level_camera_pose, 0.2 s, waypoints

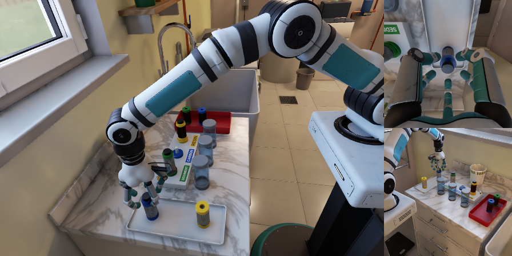R -182 535 413, 0 100 0, -91 0 -41, 59, tips 0 -37 146, 36 -12 146, 22 30 147, -22 30 146, -35 -11 147. Base. Camera 650, -5 59 81, 100 8 0
R454634353500600500409500459059t500500500i500500500m500500500r500500500l500500500 B500500500

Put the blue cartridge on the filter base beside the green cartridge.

R454639353500600500409500459051t500504500i496501500m497496500r502496500l505502500
